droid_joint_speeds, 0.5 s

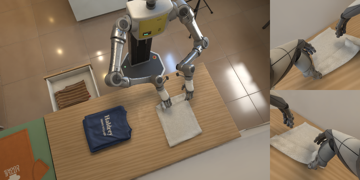R joints 68 43 -100 112 10 -64 115, 625 -41 887, 16 15 -98, 98 7 17, 82, tips 10 1 134, 25 100 135, 7 100 135, -12 101 131. L joints 26 33 -46 115 8 -71 61, 623 118 886, 15 -15 -98, -98 7 -17, 83, tips 11 -2 134, 25 -100 135, 7 -100 135, -12 -101 132. Torso joints 773. Base. Camera 967 -447 2459, -31 11 -94, 34 94 0

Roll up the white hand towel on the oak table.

[0.09, -0.15, -0.05, -0.25, 0.42, 0.18, -0.18, 0.24, 0.000, 0.005, 0.000, 0.000, 0.000, 0.000, 0.000, 0.001, 0.000, 0.000, -0.002, 0.000, 0.11, -0.02, -0.05, -0.20, 0.26, -0.08, -0.11, 0.35, 0.002, -0.018, 0.000, 0.000, 0.012, 0.000, 0.000, 0.010, 0.000, 0.000, 0.011, 0.000, 0.004, 0.000, 0.000, 0.000]
